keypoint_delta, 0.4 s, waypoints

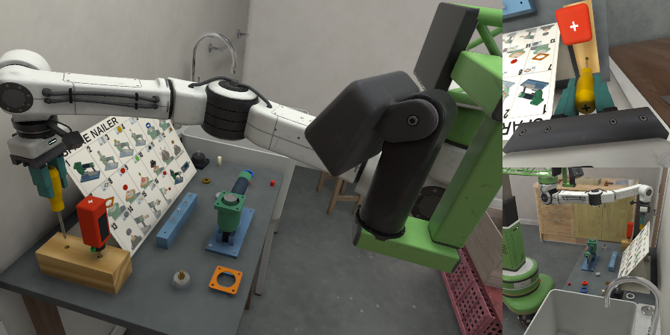R -356 415 531, 0 100 0, -23 0 -97, 27. Base. Camera 657, 6 52 85, 99 -11 0

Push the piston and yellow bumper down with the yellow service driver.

R536419530498501488503500510 B500500500
